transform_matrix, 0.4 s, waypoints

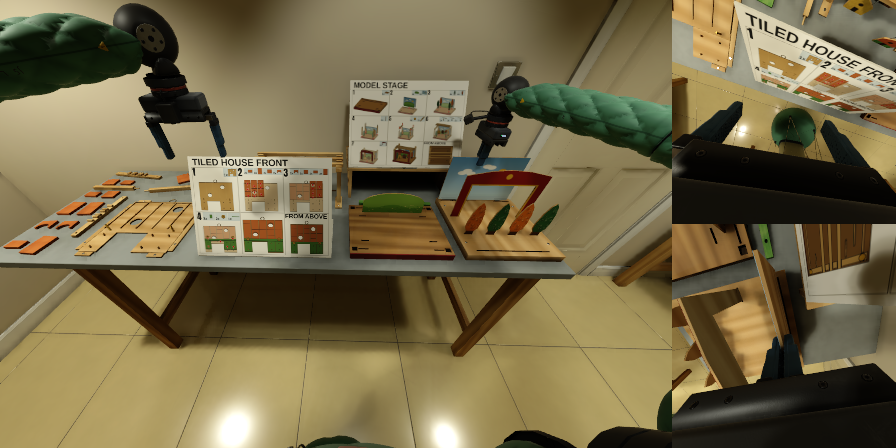R 836 -579 170, -1 0 -100, 99 -12 -1, 4. L 687 274 299, 0 0 -100, 0 -100 0, 110. Base. Camera 146 -9 517, 75 -7 -65, -9 -100 0
right matrix: 0.117 0.993 -0.009 0.836 0.993 -0.117 0.005 -0.579 0.004 -0.010 -1.000 0.170; gripper: 0.004
left matrix: 1.000 0.001 -0.002 0.687 0.001 -1.000 0.002 0.274 -0.002 -0.002 -1.000 0.299; gripper: 0.110
base: 0.000 0.000 0.000

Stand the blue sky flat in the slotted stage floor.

right matrix: 0.118 0.989 -0.090 0.841 0.993 -0.118 0.010 -0.415 -0.001 -0.091 -0.996 0.174; gripper: 0.000
left matrix: 1.000 0.001 -0.001 0.687 0.001 -1.000 0.001 0.275 -0.001 -0.001 -1.000 0.299
